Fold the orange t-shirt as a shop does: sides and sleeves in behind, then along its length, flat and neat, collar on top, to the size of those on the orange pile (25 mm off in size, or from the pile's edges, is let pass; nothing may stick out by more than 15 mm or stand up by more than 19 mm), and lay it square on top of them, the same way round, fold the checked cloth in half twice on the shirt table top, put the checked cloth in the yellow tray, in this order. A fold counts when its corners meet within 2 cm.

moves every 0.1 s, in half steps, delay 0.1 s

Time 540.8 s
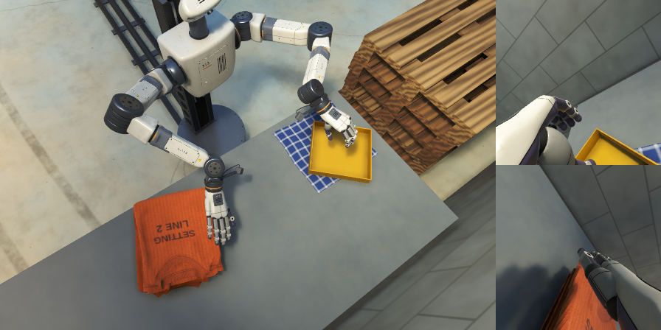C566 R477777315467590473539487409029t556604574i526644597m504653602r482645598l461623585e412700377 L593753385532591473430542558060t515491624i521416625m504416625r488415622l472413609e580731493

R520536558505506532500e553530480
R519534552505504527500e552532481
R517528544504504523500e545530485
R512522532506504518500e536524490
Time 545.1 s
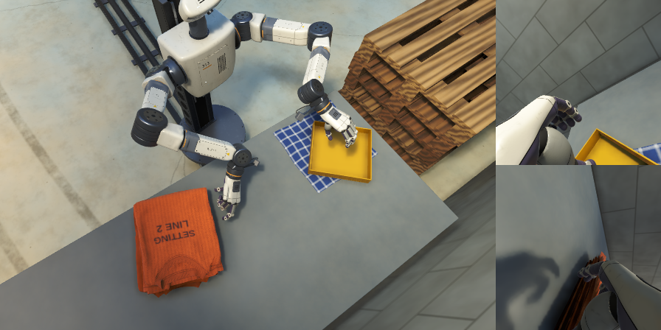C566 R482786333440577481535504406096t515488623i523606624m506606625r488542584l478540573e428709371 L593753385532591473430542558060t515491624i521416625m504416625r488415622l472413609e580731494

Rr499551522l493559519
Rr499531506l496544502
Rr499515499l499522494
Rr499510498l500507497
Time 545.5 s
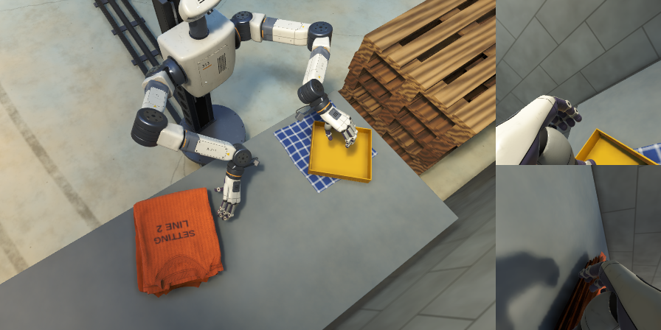C566 R482786333440577481535504406096t515488623i521606624m504606625r488597624l472595606e428709371 L593753385532591473430542558060t515491624i521416625m504416625r488415622l472413609e580731494

Rl500502499
Rl497504498
Rl496503498
hold
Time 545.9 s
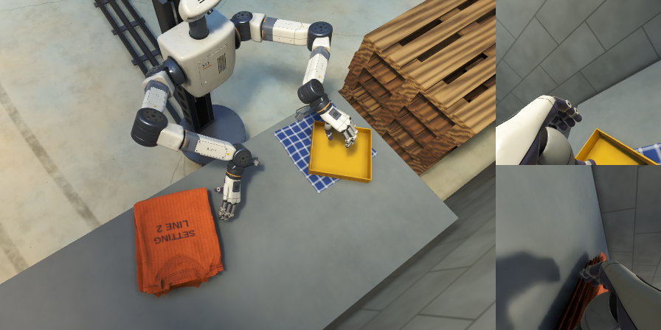C566 R482786333440577481535504406096t515488623i521606624m504606625r487606622l472602603e428709371 L593753385532591473430542558060t515491624i521416625m504416625r488415622l472413609e580731494

Rl497503498
Rl498504498
Rl498504498
Rl499504498
Rl500501499
Rl500502499
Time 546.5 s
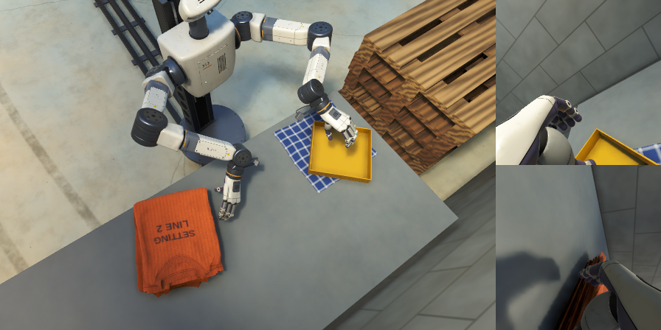C566 R482786333440577481535504406096t515488623i521606624m504606625r487606622l467610599e428709371 L593753385532591473430542558060t515491624i521416625m504416625r488415622l472413609e580731494

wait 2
R499504498501498502500l499501499
R497510499500496504500l499501499
R496518498501496506500
R495522496501496509500l500501499
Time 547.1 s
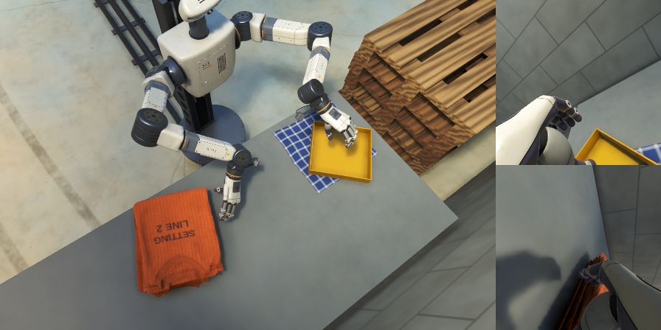C566 R482787332439577480536504407096t515488623i521606624m504606625r487606622l466611597e428710371 L593753385532591473430542558060t515491624i521416625m504416625r488415622l472413609e580731494

R491526493502494511500l500501499
R490532494501492513500
R484532493501494513500l499502498
R482528492500496512500l499502498
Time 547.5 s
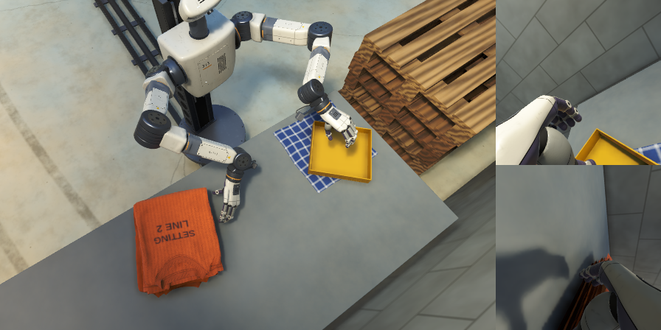C566 R480792331434572478539508408096t515488623i521606624m504606625r487606622l465613596e430712371 L593753385532591473430542558060t515491624i521416625m504416625r488415622l472413609e580731494

R477522493501496509500l499503498
R475518494500496507500l499503497
R478510494
R485504497499500503500l500501499
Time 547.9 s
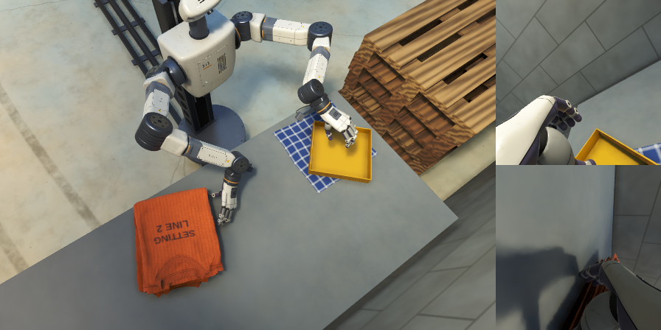C566 R475797330430567476541511410096t515488623i521606624m504606625r487606622l464616593e430714370 L593753385532591473430542558060t515491624i521416625m504416625r488415622l472413609e580731494

R489500497
R492500498l500502499
R492500498l500501499
R491500496l500501499
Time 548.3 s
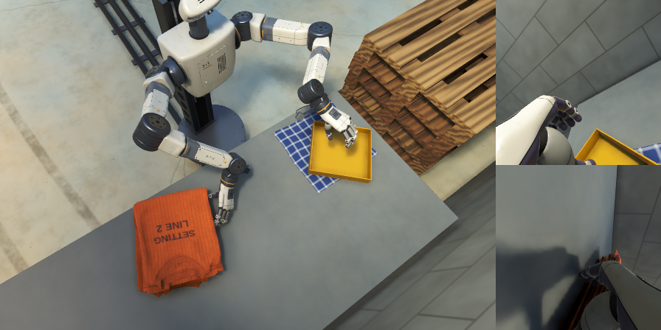C566 R473797329429566476541511410096t515488623i521606624m504606625r487606622l464616593e429714370 L593753385532591473430542558060t515491624i521416625m504416625r488415622l472413609e580731494

R490500494
R488500491l499501499
R487502489498500501500l499501499
R488502488
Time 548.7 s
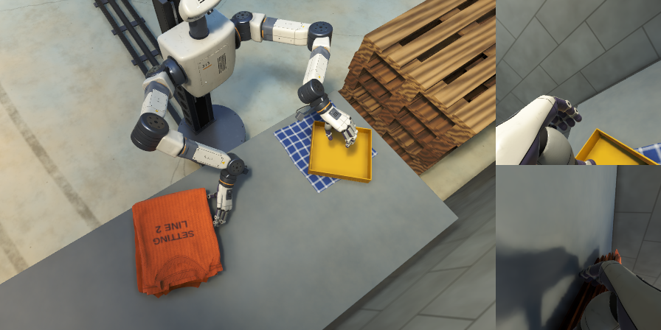C566 R471797328429566476541511410096t516487623i521606624m504606625r488606622l464617592e427714369 L594753385532591473430542558060t515491624i521416625m504416625r488415622l472413609e580731494

R488502488499498503500l500501499
R488500488l500501499
R486500488
R484500484498498501500l500501499
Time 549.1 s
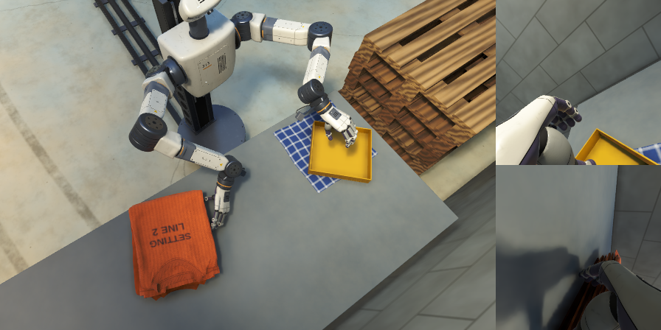C566 R469797326428565475542511410096t516487623i521606624m504606625r488606622l463618591e426714369 L593753385532591473430542558060t515491624i521416625m504416625r488415622l472413609e580731494

R483500482l500501499
R483500482l500501499
R483500482498498501500l500501499
R483502482l499501499
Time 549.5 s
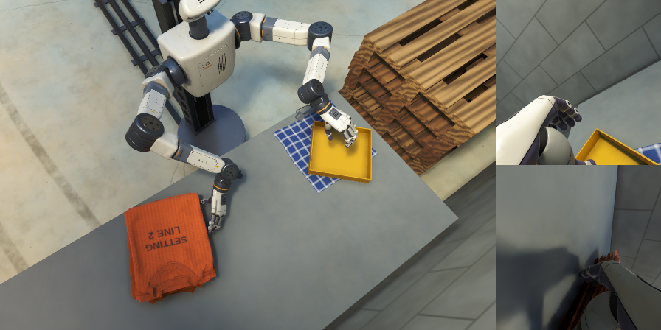C566 R465797323428564474542511410096t516487623i521606624m504606625r488606622l463620590e423714369 L593753385532591473430542558060t515491624i521416625m504416625r488415622l472413609e580731494

R483502482499498503500l499501499
R481500483l499501499
R480500482499498503500l500501498
R483500482
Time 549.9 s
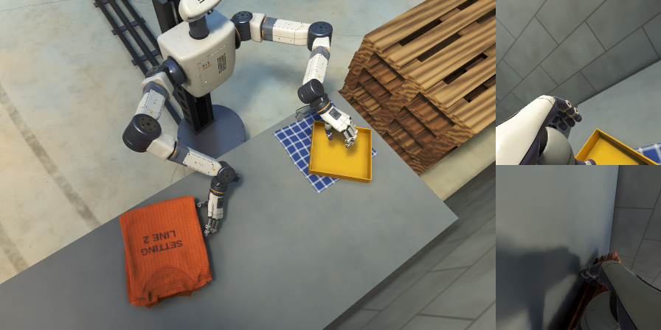C566 R462798319427563473543511410096t516487623i521606624m504606625r488606622l462620589e421714369 L593753385532591473430542558060t515491624i521416625m504416625r488415622l472413609e580731494

R483500482
R480502482l500501499
R479502480498498501500
R479500480
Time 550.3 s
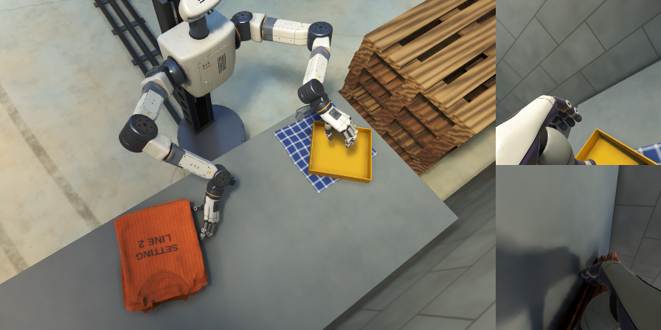C566 R458798316427562472543511411096t516487623i521606624m504606625r488606622l463619590e418715369 L593753385532591473430542558060t515491624i521416625m504416625r488415622l472413609e580731494

R481500479r500501500
R479500480500498500500l499501499
R480500482
R480500482l499501499
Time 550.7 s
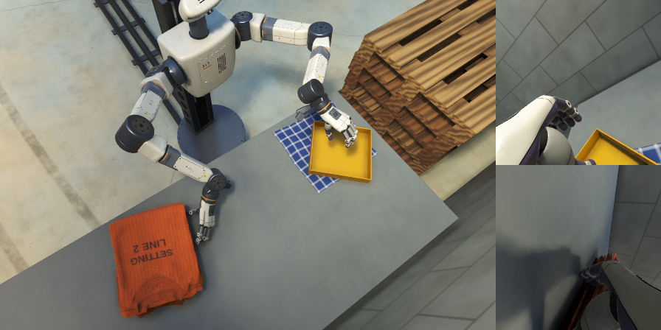C566 R454798312427562471544511411096t516487623i521606624m504606625r488607622l463621589e414715369 L593753385532591473430542558060t515491624i521416625m504416625r488415622l472413609e580731494

R481500479498498501500l500501498
R481500479
R479502480
R480502482500498500500l500501499
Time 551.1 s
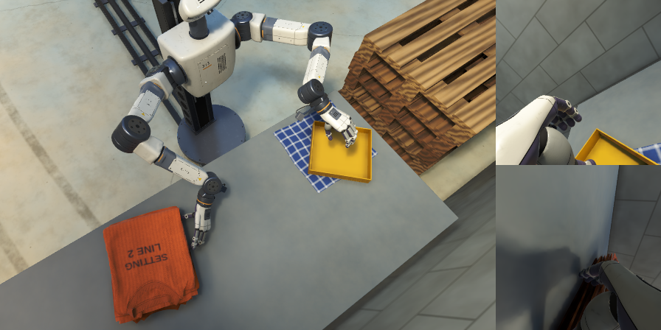C566 R451798308427561470545511411096t516487623i521606624m504606625r488607622l463621589e412716369 L593753385532591473430542558060t515491624i521416625m504416625r488415622l472413609e580731494

R486500488t500501500
hold
Rr499500500
Rl499501499
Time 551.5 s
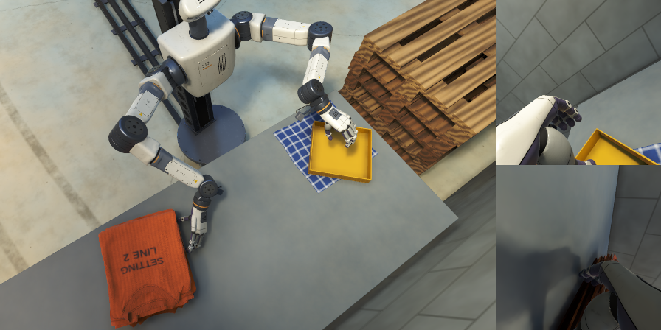C566 R448798305427561470546511412096t516487623i521606624m504606625r488607622l463621588e409716369 L593753385532591473430542558060t515491624i521416625m504416625r488415622l472413609e580731494

hold
R499502498l499501499
R495500496l500501498
R493500492
R488500488t499501501
R485502486499500503500l500501499
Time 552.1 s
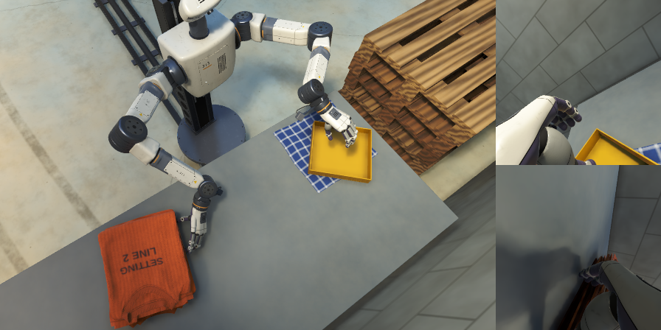C566 R447798304427561470546511412096t517487622i521606624m504606625r488606622l462622588e409716369 L593753385532591473430542558060t515491624i521416625m504416625r488415622l472413609e580731494

R481500483r499501500
R480500482498498501500
R479500480
R479502480500498500500l499501499
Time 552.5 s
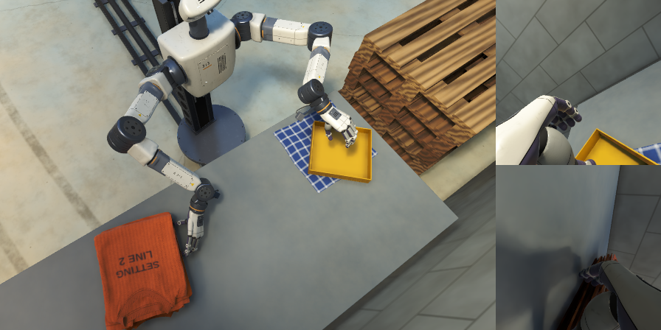C566 R444798301426560469546511412096t517487623i521606624m504606625r488607622l462622587e407717369 L594753385532591473430542558060t515491624i521416625m504416625r488415622l472413609e580731494

R479500480
R480500482498498501500l499501499
R480500482l500501498
R481500479498498501500
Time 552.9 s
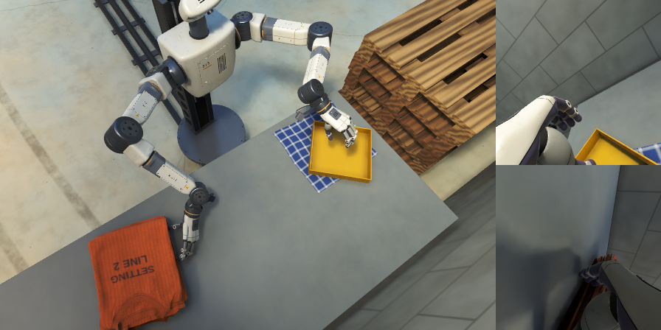C566 R440798297427560468547511412096t516487623i521606624m504606625r488607622l462623586e405718369 L593753385532591473430542558060t515491624i521416625m504416625r488415622l472413609e580731494

R481500479t499501500
R479502480499498503500l500501498
R480502482l499501499
R480500482
